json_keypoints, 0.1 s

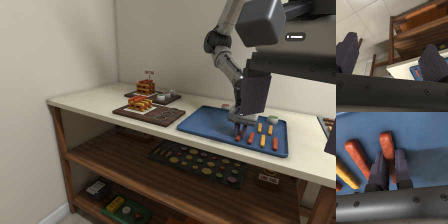R 131 -122 19, 0 0 -100, 54 -84 0, 13. L 461 229 265, 0 0 -100, 0 -100 0, 94. Base. Camera 680 353 346, -42 -84 -35, -90 44 4
{"right": {"points": [131.3, -121.9, 138.5, 122.1, -107.7, 18.5, 140.1, -135.7, 18.5]}, "left": {"points": [460.7, 229.2, 385.4, 460.7, 172.2, 265.4, 460.6, 286.2, 265.4]}, "base": [0.0, 0.0, 0.000]}

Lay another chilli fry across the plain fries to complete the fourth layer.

{"right": {"points": [133.6, -125.7, 159.5, 125.2, -112.8, 39.5, 141.6, -138.3, 39.5]}, "base": [0.0, 0.1, 0.000]}
